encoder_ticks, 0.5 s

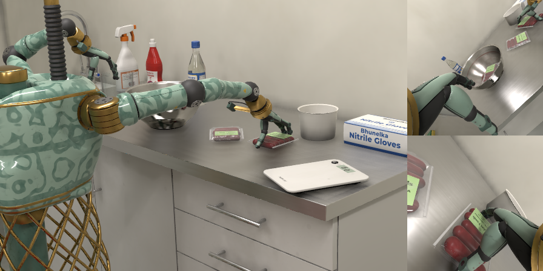R joints 101 19 42 33 -52 -39 5, 604 -240 3, 1 -5 -100, 100 2 1, 81, tips 12 -26 94, 18 103 95, 4 105 94. L joints 150 71 78 129 101 92 -122, 324 215 185, 3 0 -100, -100 0 -3, 81, tips 13 10 103, 18 -89 104, 3 -89 105. Torso joints 658. Camera -809 -1564 588, 63 73 -28, 75 -66 -4
3196,2265,2526,2421,1454,1600,2108,81,12,-26,94,18,103,95,4,105,94,3760,2852,2935,3519,3193,3091,660,81,13,10,103,18,-89,104,3,-89,105,658

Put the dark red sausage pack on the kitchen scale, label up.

3187,2259,2535,2396,1460,1591,2092,81,13,-5,103,18,90,100,4,98,97,3757,2848,2933,3515,3191,3088,659,81,13,10,103,18,-89,104,3,-89,105,658
